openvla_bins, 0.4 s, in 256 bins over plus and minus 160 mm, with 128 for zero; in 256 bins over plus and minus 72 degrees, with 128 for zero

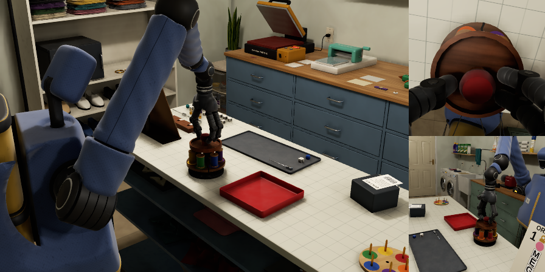R 4 -2 1944, 2 93 38, 69 26 -68, 46, tips 0 -35 176, 15 33 178, -15 33 178. Camera 899, -2 -92 -38

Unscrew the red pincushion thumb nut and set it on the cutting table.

128 128 128 129 205 160 77 128 128 128 128 128 128 128 128 128
